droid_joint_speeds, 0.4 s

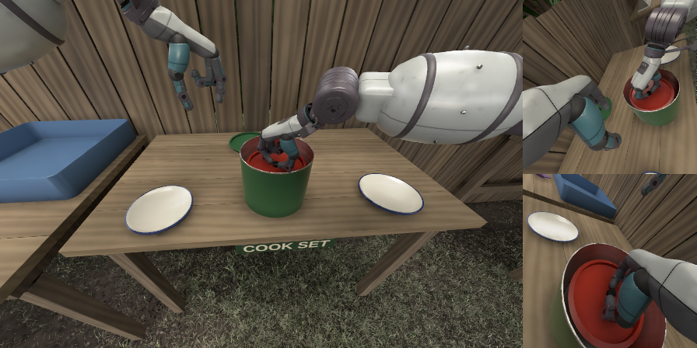R joints -41 128 81 120 80 -52 27, 694 -77 121, 4 1 -100, 70 72 4, 9, tips 24 35 133, 27 73 136, 9 56 79. L joints 137 48 -73 105 97 -76 10, 723 105 310, 0 1 -100, -64 77 0, 40, tips 21 -16 153, 22 -99 155, 9 -54 93. Torso joints 278. Base. Head -4 39. Camera 264 -6 438, 77 -5 -63, -7 -100 0

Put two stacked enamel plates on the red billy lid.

[0.00, 0.00, 0.00, 0.00, 0.00, 0.00, 0.00, 0.87, 0.000, -0.006, 0.000, -0.003, 0.021, 0.000, 0.000, -0.006, 0.025, 0.00, 0.00, 0.00, 0.00, 0.00, 0.00, 0.00, 0.66, 0.000, 0.000, 0.000, 0.000, 0.000, 0.000, 0.000, 0.000, 0.000, 0.000, 0.000, 0.000, 0.000, 0.00, 0.00]
